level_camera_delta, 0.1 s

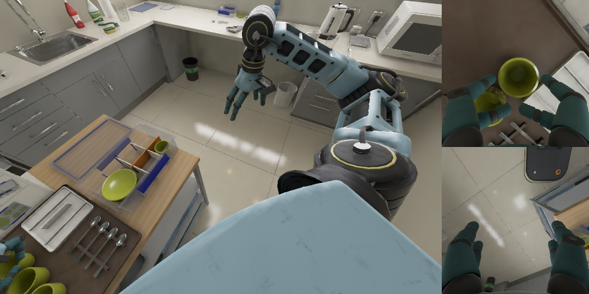R 85 346 400, 0 100 0, -83 0 -55, 112, tips 19 -66 131, 19 66 131, -19 66 131, -19 -66 131. L -569 521 -47, -20 98 -6, -31 0 95, 70, tips 19 48 131, 19 -38 131, -19 -13 105, -19 13 106. Base. Camera 577, 0 83 55, 100 0 0

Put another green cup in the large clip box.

R500500500500500500500r500500500 L500502500500500500501t500500500i500500500m500500501r500500501 B500500500
